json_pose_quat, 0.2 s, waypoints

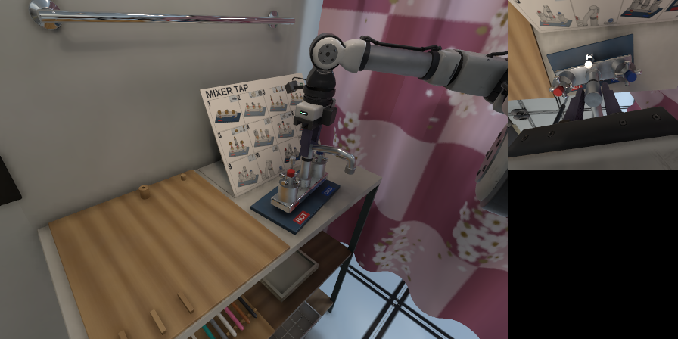R 634 -90 160, 0 0 -100, 32 -95 0, 31. Base. Camera 232 351 451, 70 -49 -53, -54 -84 5
{"arm": {"position": [0.634, -0.090, 0.160], "rotation": [0.000, 0.987, 0.160, 0.001], "gripper": 0.031}, "base": [0.000, 0.000, 0.000]}

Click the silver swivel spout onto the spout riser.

{"arm": {"gripper": 0.046}}
